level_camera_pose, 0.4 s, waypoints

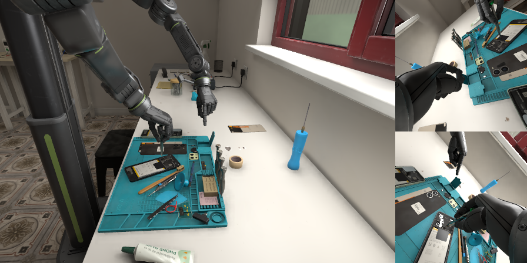R -105 329 598, -1 100 2, 95 0 31, 1, tips 11 32 104, 20 47 106, 5 45 105, -8 34 52, -18 34 47. L 26 338 781, -6 100 -1, -38 -1 92, 0, tips 28 -65 79, 24 -89 104, 5 -33 54, -8 -32 49, -18 -31 46. Base. Camera 1180, 1 45 89, 100 -2 0
R474582400499600502595500531001t500500500i500500500m500500500r500500500l500500500 L506584445494600499462499592000t500500500i500500500m500500500r500500500l500500500 B500500500

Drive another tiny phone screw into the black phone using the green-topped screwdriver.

R474582399498600501559500581000t501504499i499497499m500499499 Li500497498
